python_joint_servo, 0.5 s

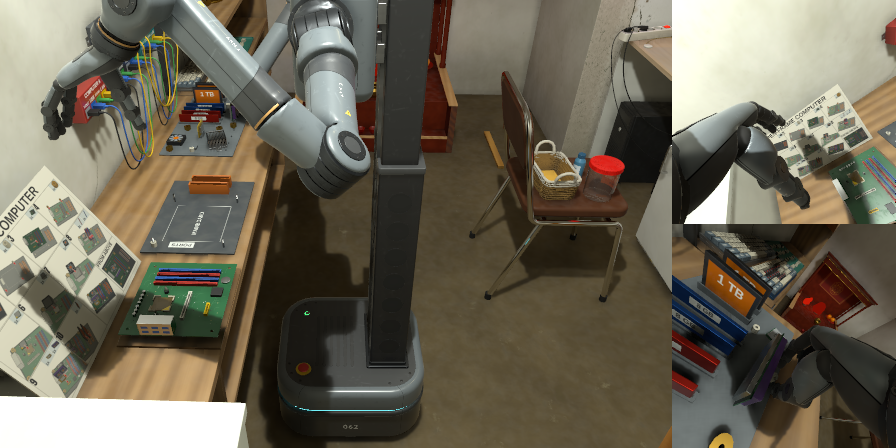R joints 3 83 -55 106 30 -70 143, 355 -542 37, -1 0 -100, -4 -100 0, 12, tips 16 26 124, 25 66 125, 6 44 75, -13 40 67. L joints -14 66 49 132 79 -96 20, 407 449 473, 0 0 -100, -100 0 0, 96, tips 17 13 122, 29 -106 123, 6 -107 125, -18 -107 121. Torso joints 761. Base. Camera 34 1249 872, 1 -80 -60, -100 0 0
right.servo_j([0.045, 1.454, -0.961, 1.855, 0.531, -1.229, 2.496])
right.gripper.move(0.012)
right.move_thumb(0.016, 0.026, 0.124)
right.move_index(0.025, 0.066, 0.125)
right.move_middle(0.006, 0.044, 0.075)
right.move_ring(-0.013, 0.040, 0.067)
left.servo_j([-0.240, 1.160, 0.862, 2.299, 1.386, -1.683, 0.351])
left.gripper.move(0.096)
left.move_thumb(0.017, 0.013, 0.122)
left.move_index(0.029, -0.106, 0.123)
left.move_middle(0.006, -0.107, 0.125)
left.move_ring(-0.018, -0.107, 0.121)
torso.move(0.761)
base.move(0.000, 0.000, 0.000)

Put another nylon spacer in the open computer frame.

right.servo_j([0.047, 1.410, -0.973, 1.811, 0.505, -1.221, 2.497])
right.move_thumb(0.016, 0.027, 0.124)
right.move_middle(0.006, 0.044, 0.074)
right.move_ring(-0.013, 0.040, 0.066)
